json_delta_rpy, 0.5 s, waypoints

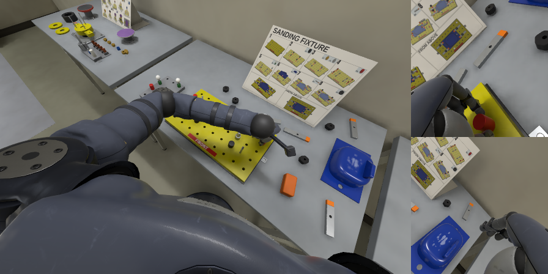R 361 -469 318, 0 0 -100, 100 -8 0, 96, tips 15 -12 123, 21 106 124, 4 106 125, -13 107 122, -28 104 102. L 457 -114 46, 0 0 -100, -87 50 0, 12, tips 16 -28 124, 16 -65 126, 7 -45 63, -10 -43 56, -22 -41 51. Base. Head 21 61. Camera 111 23 580, 45 17 -88, 36 -93 0

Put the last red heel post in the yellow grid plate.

{"right": {"position": {"x": 0.0, "y": 0.3, "z": 0.1}, "rotation": {"roll": -0.1, "pitch": -0.1, "yaw": 0.0}, "thumb": {"thumb_x": -0.1, "thumb_y": 0.1, "thumb_z": 0.0}, "index": {"index_x": 0.0, "index_y": -0.1, "index_z": 0.0}, "middle": {"middle_x": 0.0, "middle_y": -0.1, "middle_z": 0.0}, "ring": {"ring_x": 0.0, "ring_y": -0.1, "ring_z": 0.0}, "little": {"little_x": 0.0, "little_y": -0.1, "little_z": 0.0}}, "left": {"position": {"x": 0.2, "y": 0.1, "z": -0.1}, "grip": 0.18, "thumb": {"thumb_x": -1.1, "thumb_y": 4.2, "thumb_z": 0.0}, "index": {"index_x": -1.0, "index_y": -4.9, "index_z": 0.0}, "middle": {"middle_x": -1.0, "middle_y": 1.0, "middle_z": 9.9}, "ring": {"ring_x": 0.1, "ring_y": 1.4, "ring_z": 6.4}, "little": {"little_x": -0.2, "little_y": 1.3, "little_z": 6.2}}, "base": {"forward": -0.1, "left": 0.0, "turn_left": 0.0}}
